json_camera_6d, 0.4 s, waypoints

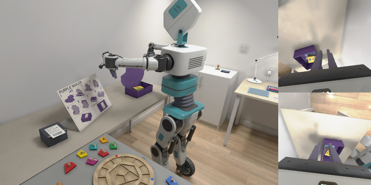R 75 -246 1947, -24 97 9, 78 25 -58, 34. L -225 -148 1665, 13 57 81, -73 -50 46, 20. Base. Camera 734, 4 -91 -40
{"right": {"position": [0.075, -0.246, 1.947], "rotation": [0.583, 0.075, 0.809, 0.775, 0.246, -0.582], "gripper": 0.034}, "left": {"position": [-0.225, -0.148, 1.665], "rotation": [-0.665, 0.659, -0.351, -0.735, -0.496, 0.463], "gripper": 0.020}, "base": [0.000, 0.000, 0.000]}

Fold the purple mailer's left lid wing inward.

{"right": {"position": [0.069, -0.243, 1.940], "rotation": [0.587, 0.079, 0.806, 0.773, 0.244, -0.586], "gripper": 0.034}, "left": {"position": [-0.223, -0.148, 1.667], "rotation": [-0.669, 0.656, -0.349, -0.732, -0.500, 0.463], "gripper": 0.020}, "base": [0.000, 0.000, 0.000]}
